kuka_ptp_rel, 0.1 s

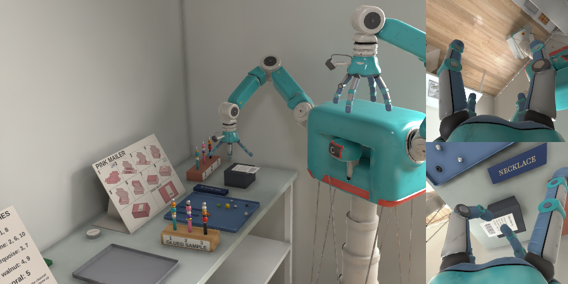R joints 37 127 -62 124 -70 57 -43, 248 -536 982, -1 0 -100, -62 -79 0, 22, tips 0 -18 111, 96 0 109, 0 18 111, -92 0 112. L joints 150 61 -115 65 -42 115 -45, 401 290 1399, 1 0 -100, 25 -97 1, 126, tips 0 73 123, 73 0 123, 0 -73 123, -73 0 123. Torso joints 463. Base. Camera 1399 1104 1713, -52 -80 -31, -83 55 -4

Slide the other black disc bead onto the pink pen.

R: PTP_REL {A1 -0.60, A2 -4.75, A3 2.12, A4 2.29, A5 -4.87, A6 1.48, A7 0.89}
L: PTP_REL {A1 0.03, A2 -0.02, A3 0.01, A4 0.01, A5 0.02, A6 0.01, A7 0.05}
